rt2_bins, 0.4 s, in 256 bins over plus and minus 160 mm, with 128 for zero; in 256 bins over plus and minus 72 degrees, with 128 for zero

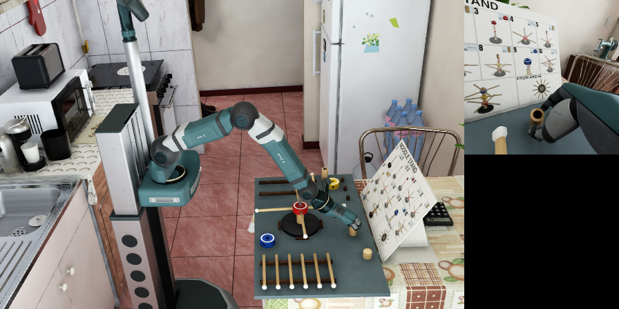R 741 -50 60, 35 39 -85, 74 -67 0, 15, tips 15 25 125, 15 68 125, 6 44 74. Base. Camera 531 -1474 1192, -13 86 -50, 99 11 -8

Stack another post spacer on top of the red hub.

0 128 128 128 128 128 128 255 128 135 126 129 121 126 128 128 126 128 128 128
